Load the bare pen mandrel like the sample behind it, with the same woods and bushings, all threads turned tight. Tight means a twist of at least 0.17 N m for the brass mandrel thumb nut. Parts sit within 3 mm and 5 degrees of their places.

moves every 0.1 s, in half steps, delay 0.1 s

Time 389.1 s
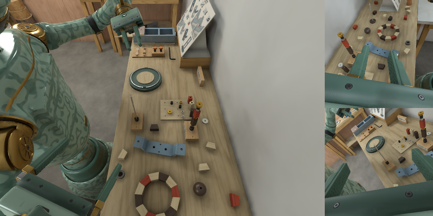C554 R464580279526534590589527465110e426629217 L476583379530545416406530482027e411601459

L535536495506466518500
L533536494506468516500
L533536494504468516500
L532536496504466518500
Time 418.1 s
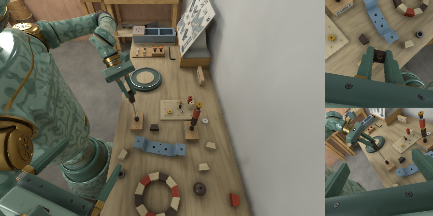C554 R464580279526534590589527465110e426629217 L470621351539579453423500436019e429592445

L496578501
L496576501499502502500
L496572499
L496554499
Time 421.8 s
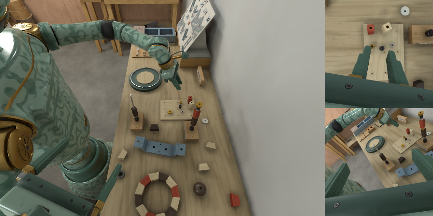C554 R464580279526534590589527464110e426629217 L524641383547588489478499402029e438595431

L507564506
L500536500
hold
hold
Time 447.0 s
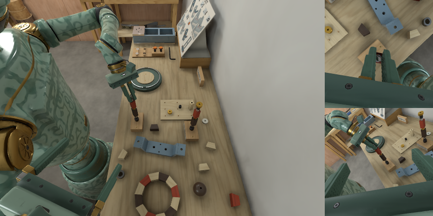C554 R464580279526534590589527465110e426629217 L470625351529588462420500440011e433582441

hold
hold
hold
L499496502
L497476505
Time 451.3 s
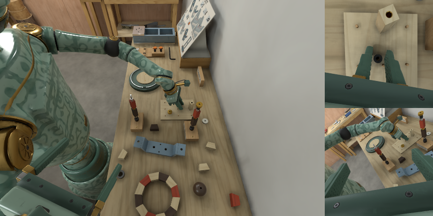C554 R464580279526534590589527465110e426629217 L528671376546588490480500402022e442607418

L498498499500500500495
hold
L500500500500500500495
L500500500
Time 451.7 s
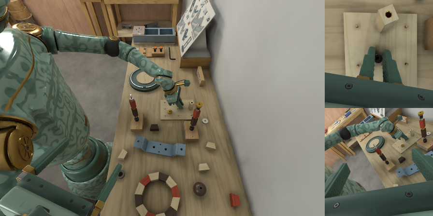C554 R464580279526534590589527465110e426629217 L528671376546588490480500402014e442607418

L498486499
L498464499
L496434499500502500500
L488408497500504500500
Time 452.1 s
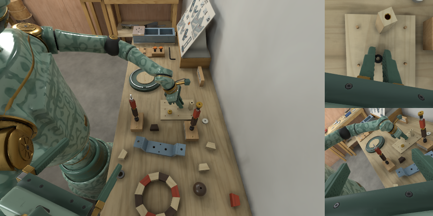C554 R464580279525534590589527465110e426629217 L528667376546588490480500402014e442605419

L481390495500506500500
L473386491500510500500
L468388489499512502500
L464388488499514502500
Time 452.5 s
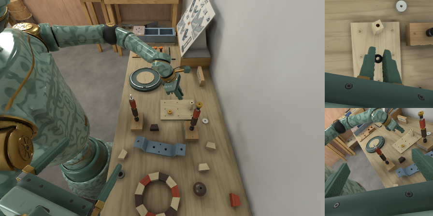C554 R464580279525534591589527465110e426629217 L524647375546588488475500403014e442593426

L456390486499516502500
L448394486500518500500
L434404483500522500500
L420418481499526502500
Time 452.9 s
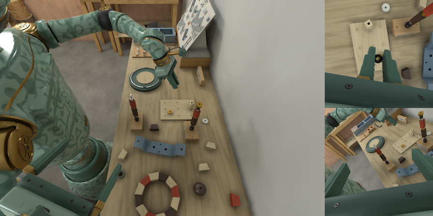C554 R464580279525534591589527465110e426629217 L515624372545588483465500406014e439580432

L404438479499530502500
L392460478499532502500
L384482476499532502500
L380498477499534502500
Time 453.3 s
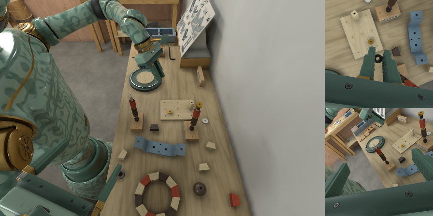C554 R464580279525534591589527465110e426629217 L497611368541588475447501415014e433573440

L380506475499534504500
L384508469499536504500
L410512464499532502500
L453512459499524502500
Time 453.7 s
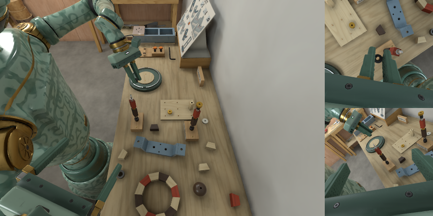C554 R464580279525534591589527465110e426629217 L472611363533588466428500430014e427574447

L485512463499516502500
hold
hold
hold
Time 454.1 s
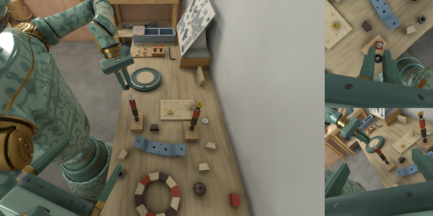C554 R464581278525534590589527465110e426629217 L467613356528588463420500439014e429575445

hold
L508500484
L518504470
L518508470
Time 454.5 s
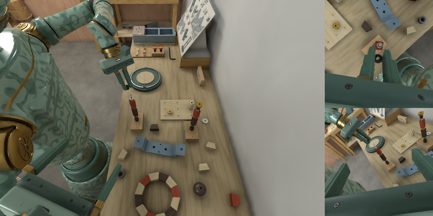C554 R464580279526534590589527465110e426629217 L467613356528588463421500439014e430575444

L512512478
L504514491
L501516498
L498518499
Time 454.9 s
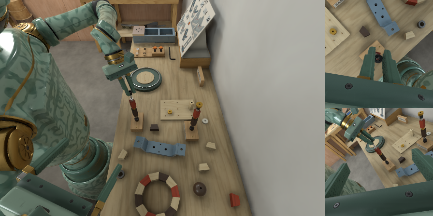C554 R464580279526534590589527465110e426629217 L470616351528588463420500439014e433576440

L498522499
L498522499
L498522501
L498514501
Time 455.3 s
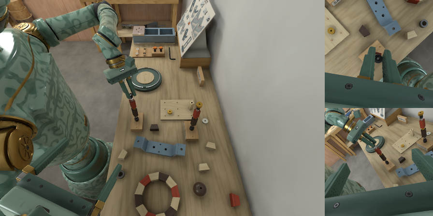C554 R464580279526534590589527465110e426629217 L470620351529588463421500439014e433578440

hold
hold
L498500501500500500523
hold
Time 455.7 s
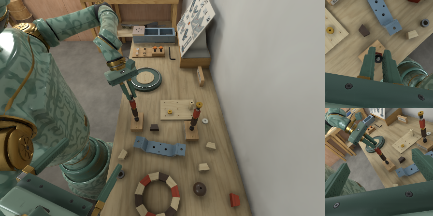C554 R464580279526534590589527465110e426629217 L470622351529588462421500439014e433580440

hold
hold
L500494500
L495478505
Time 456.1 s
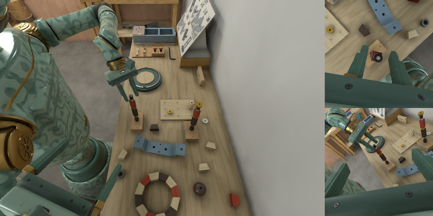C554 R464580279525534590589527465110e426629217 L470622351529588462421500439037e433580441

L492458514
L495444528501494502500
L504440538505486505500
L531460533508476510500
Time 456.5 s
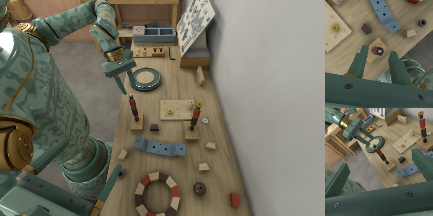C554 R464580279525534590589527465110e426629217 L469613355529589464422500437037e431575443

L555484519509468513500
L567500511509466513500
L569502512509466513500
L567504513509466513500
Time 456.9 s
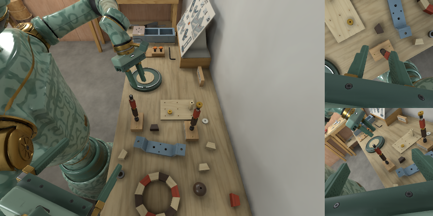C554 R464581278526534590589527464110e426629217 L480610359527593475438497422037e433569438

L565508513512466511500
L563516512512466511500
L559526511509466513500
L556540515507466514500
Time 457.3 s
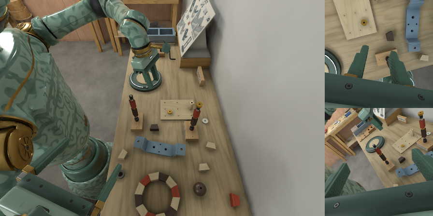C554 R464580279526534590589527464110e426629217 L494612361522597488459498409037e438566428

L552554516507466514500
L546574514507466514500
L540588513505468514500
L534598513505470514500
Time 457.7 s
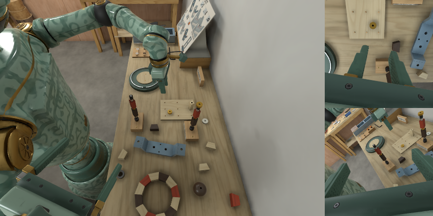C554 R464580279526534590589527464110e426629217 L504625364512599496483498402037e444570418

L529602514503470513500
L524604512503472513500
L520602511501474511500
L513582507502480507500
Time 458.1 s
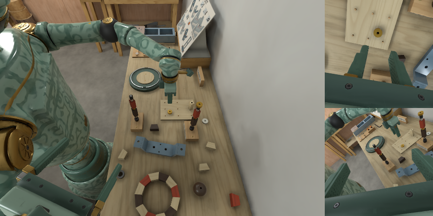C554 R464580279526534590589527464110e426629217 L510646367502600499504499400037e448582407

L505558503502486501500
L499530502501492498500
L498512501
L500502500
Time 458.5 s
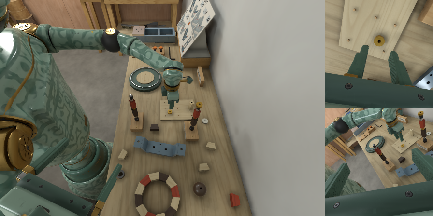C554 R464580279526534590589527465110e426629217 L511656368500600500513500401037e448590402

hold
hold
L498518499
L498540499
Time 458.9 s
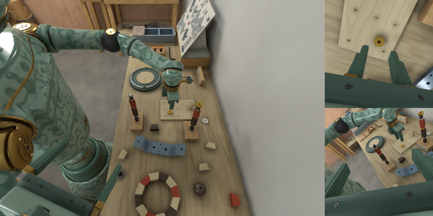C554 R464580279526534590589527465110e426629217 L511656368500600500513500401037e448590402

L499558498
L499562498
L499554498
L498540499
